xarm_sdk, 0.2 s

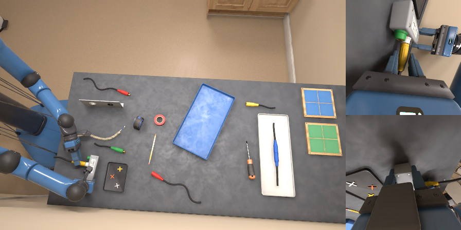R 638 -226 29, -20 18 -96, -97 -15 17, 44. L 552 -151 39, 47 -76 -45, 23 -38 90, 30. Base. Camera 1072 -122 1297, -10 28 -95, 95 31 -1
right.set_servo_cartesian([637.6, -225.9, 28.8, 169.9, 11.7, -83.5])
right.set_gripper_position(395)
left.set_servo_cartesian([551.7, -151.1, 39.1, 116.5, -0.5, 31.7])
left.set_gripper_position(272)
base.move(0.0, 0.0, 0.0)

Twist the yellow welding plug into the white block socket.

right.set_servo_cartesian([637.5, -225.7, 28.4, 169.6, 11.7, -83.6])
right.set_gripper_position(306)
left.set_servo_cartesian([551.0, -151.4, 38.7, 116.6, -0.6, 31.6])
left.set_gripper_position(1)
